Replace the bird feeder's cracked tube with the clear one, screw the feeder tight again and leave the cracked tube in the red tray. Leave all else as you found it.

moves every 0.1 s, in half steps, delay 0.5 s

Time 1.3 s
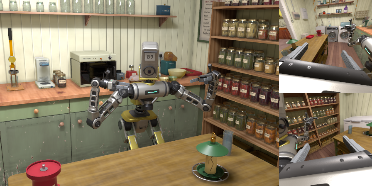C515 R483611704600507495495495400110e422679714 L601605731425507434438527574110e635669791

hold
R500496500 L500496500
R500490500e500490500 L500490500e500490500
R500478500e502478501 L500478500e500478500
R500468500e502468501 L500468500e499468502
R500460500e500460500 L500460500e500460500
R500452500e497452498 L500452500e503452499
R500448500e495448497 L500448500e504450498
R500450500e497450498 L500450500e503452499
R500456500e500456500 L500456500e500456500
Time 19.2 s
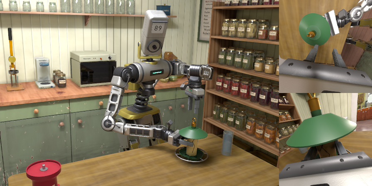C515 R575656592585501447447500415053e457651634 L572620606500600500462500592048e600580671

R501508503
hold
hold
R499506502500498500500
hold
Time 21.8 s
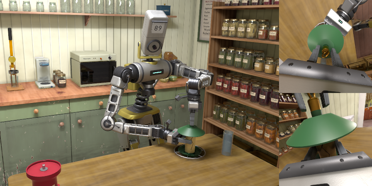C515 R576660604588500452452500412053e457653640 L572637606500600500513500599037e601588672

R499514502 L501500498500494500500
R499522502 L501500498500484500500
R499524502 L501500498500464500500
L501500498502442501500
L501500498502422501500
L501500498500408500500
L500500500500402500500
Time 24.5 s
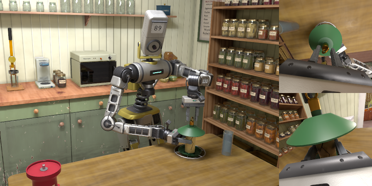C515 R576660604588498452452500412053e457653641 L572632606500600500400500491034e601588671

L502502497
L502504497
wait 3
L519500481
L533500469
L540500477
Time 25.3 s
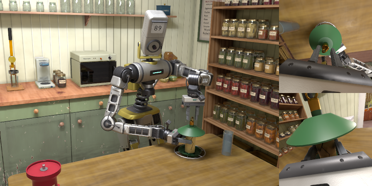C515 R576660604588498452452500412053e457653641 L572632606500600500400500491034e600588671

L537502497
L531502519500498500500
L519502535
L501500540
L484500537
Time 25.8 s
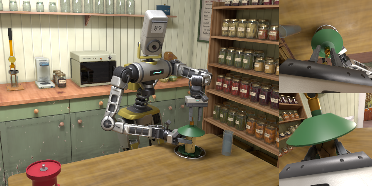C515 R576660604588498452452500412053e457653641 L577632602500600500400500491034e599587670

L471502517
L466502498
L472502476
L486500461
L504500455
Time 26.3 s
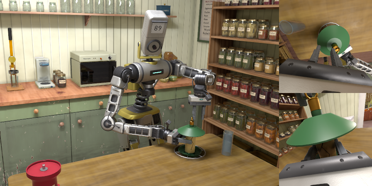C515 R576660604588498452452500412053e457653641 L580631610500600500401500490034e607589676

L519502460
L531502479
L535500500
L529500522
L517502538
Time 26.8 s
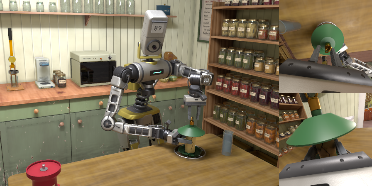C515 R576660604588498452452500412053e457653641 L574631605500600500400500490034e600587671

L498502541
L481502535
L468500514
L466502494
L475502471
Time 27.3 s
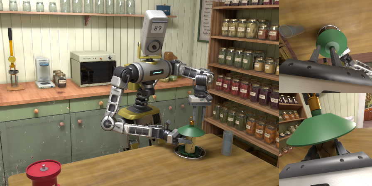C515 R576660604588498452452500412053e457653641 L581631606500600500401500490034e604587674

L491502457
L508500456
L524500463
L533500485
L534502506
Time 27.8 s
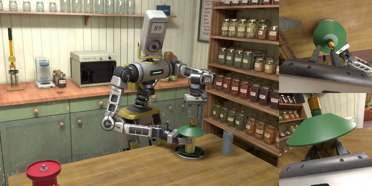C515 R576660604588498452452500412053e457653641 L575631609500600500401500490034e604588673

L526502527500498500500
L511502539
L492500540
L479500531
L469502509
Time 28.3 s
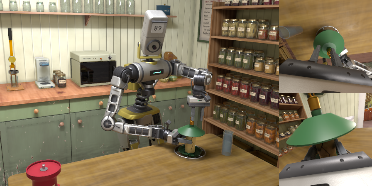C515 R576660604588498452452500412053e457653641 L579631603500600500400500490034e600586671

L468502488
L477502468
L494500456
L512500456
L527500467
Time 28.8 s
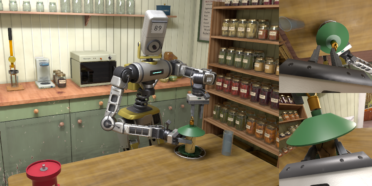C515 R576660604588498452452500412053e457653641 L577631611500600500401500489034e606588676

L534502490
L533502511
L524502531
L507502542
L488502539
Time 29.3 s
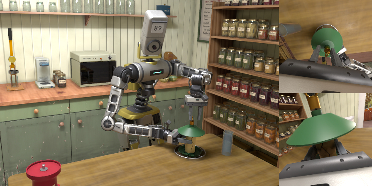C515 R576660604588498452452500412053e457653641 L576631602500600501401500489034e599586670

L475500527
L469500505e491512495
L470502484e475506480
L481502465
L499500455
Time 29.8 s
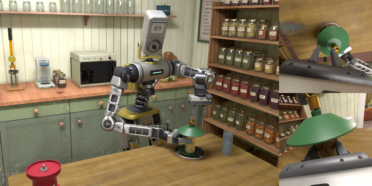C515 R576660604588498452452500412053e457653641 L580631610500600500401500489034e606587676

L518502459500498500500
L528502465
L533502492
L530500516
L517502534
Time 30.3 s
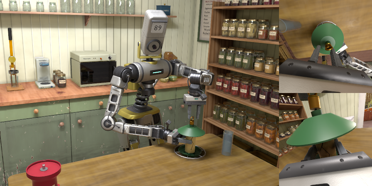C515 R576660604588498452452501412053e457652641 L574630606500600501401500489034e601587671

L501500540
L485500536
L473502526
L469502516
L473502510
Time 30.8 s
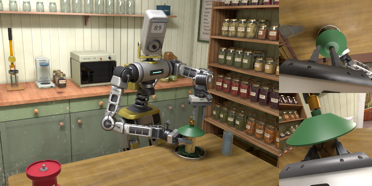C515 R576660604588498452452500412053e457652641 L581630606500600500401500489034e603587673

L484502504
L494502499
hold
hold
L492508486500496500500
